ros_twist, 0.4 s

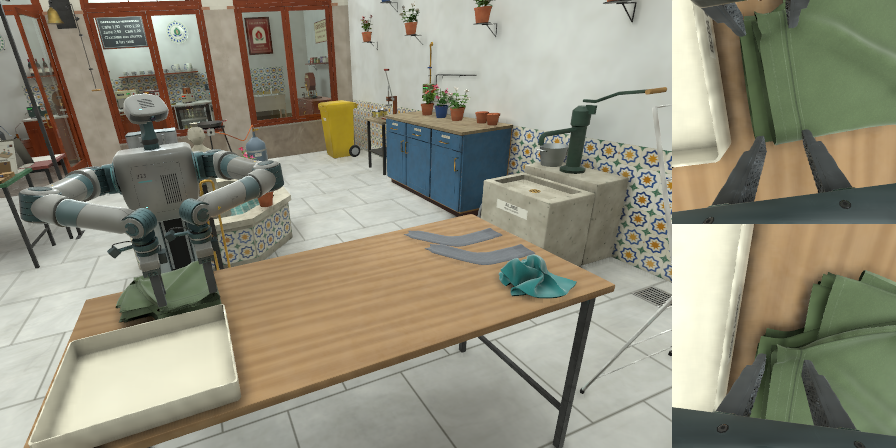R 670 -28 86, -9 -1 -100, -99 -5 9, 50. L 664 123 87, -9 0 -100, -100 -4 9, 50. Base. Camera 1851 146 728, -87 31 -39, 36 93 -7

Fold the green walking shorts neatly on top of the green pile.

right_twist: {linear: {x: -0.001, y: 0.000, z: -0.052}, angular: {x: 0.00, y: 0.00, z: 0.00}}
right_gripper: {position: 0.050}
left_twist: {linear: {x: -0.002, y: -0.002, z: -0.052}, angular: {x: 0.00, y: 0.00, z: 0.00}}
left_gripper: {position: 0.050}
cmd_vel: {linear: {x: 0.000, y: 0.000}, angular: {z: 0.000}}
